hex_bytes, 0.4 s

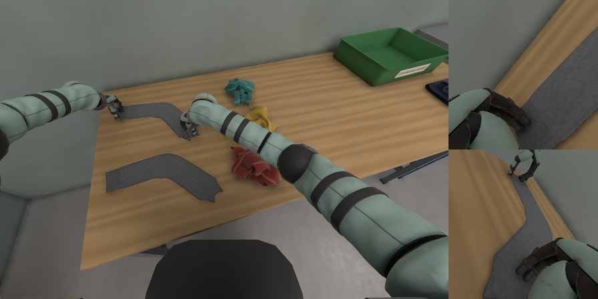R -134 517 424, -1 100 1, -68 -2 73, 34, tips 13 16 104, 18 62 105, 4 63 105. L -445 520 524, -1 100 1, 17 2 -98, 34, tips 13 -16 105, 18 -62 105, 4 -63 105. Base. Head 0 48. Camera 536, 0 84 55, 100 0 0

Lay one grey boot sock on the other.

8077E98327D37FD81C92380080080080080080080080080080E81182783A80B80093B800800800800800800800800800800800800800800
